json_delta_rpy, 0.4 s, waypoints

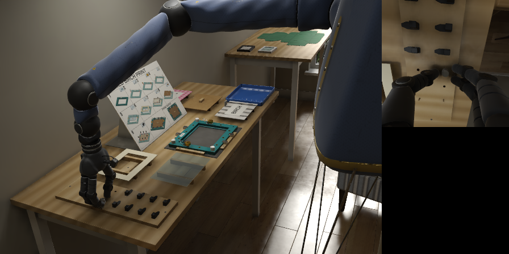R 829 101 37, -1 0 -100, 20 98 0, 27, tips 0 -26 177, 15 24 178, -15 24 178. Base. Camera 228 1042 773, 26 -87 -43, -96 -26 -6

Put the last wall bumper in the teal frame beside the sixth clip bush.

{"arm": {"position": {"x": 0.1, "y": -0.3, "z": -2.8}, "rotation": {"roll": 0.0, "pitch": -0.1, "yaw": 0.0}, "grip": 0.13, "thumb": {"thumb_x": 0.0, "thumb_y": 5.3, "thumb_z": -0.1}, "index": {"index_x": 0.0, "index_y": -5.0, "index_z": 0.0}, "middle": {"middle_x": 0.0, "middle_y": -5.0, "middle_z": 0.0}}, "base": {"forward": 0.0, "left": -0.1, "turn_left": 0.0}}
